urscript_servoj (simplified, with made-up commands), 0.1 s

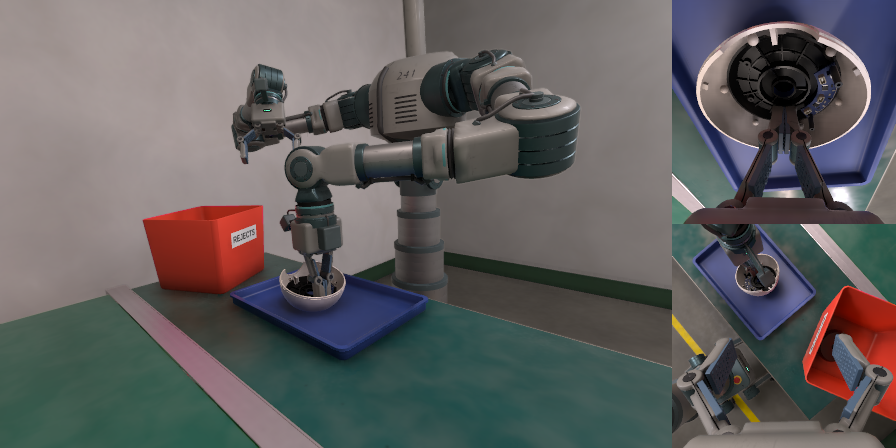R joints 80 38 -66 124 -104 77 24, 439 -17 261, 28 49 -83, 87 -50 0, 96. L joints 65 43 -77 102 -112 88 -33, 468 198 27, -1 2 -100, -100 0 1, 0. Torso joints 320. Camera 768 681 264, -56 -80 -19, -81 58 -6
right: servoj([1.3949, 0.6580, -1.1556, 2.1706, -1.8207, 1.3441, 0.4110])
right: rq_move(0)
left: servoj([1.1299, 0.7502, -1.3428, 1.7833, -1.9558, 1.5425, -0.5735])
left: rq_move(255)
set_torso([0.320])

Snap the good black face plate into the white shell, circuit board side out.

right: servoj([1.3967, 0.6583, -1.1545, 2.1754, -1.8207, 1.3460, 0.4149])
left: servoj([1.1303, 0.7508, -1.3453, 1.7888, -1.9630, 1.5413, -0.5673])
left: rq_move(254)
